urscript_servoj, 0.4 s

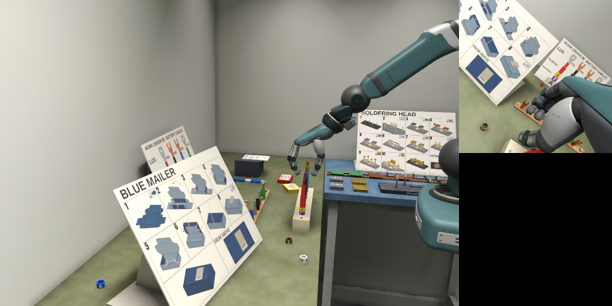R joints -13 -9 137 13 7, 450 113 1022, 1 8 -100, 99 13 2, 29, tips 15 25 124, 23 69 126, 6 69 125. Torso joints 591. Base. Camera 216 1156 1339, 40 -88 -25, -91 -41 0
servoj([-0.2335, -0.1584, 2.3973, 0.2295, 0.1305])
rq_move(179)
set_thumb([0.015, 0.025, 0.124])
set_index([0.023, 0.069, 0.126])
set_middle([0.006, 0.069, 0.125])
set_torso([0.591])
set_base([0.000, 0.000, 0.0000])

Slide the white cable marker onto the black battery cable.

servoj([-0.4250, 0.0397, 2.4461, -0.0037, 0.1566])
rq_move(178)
set_thumb([0.015, 0.024, 0.124])
set_middle([0.006, 0.070, 0.125])
set_base([0.000, 0.000, 0.0002])
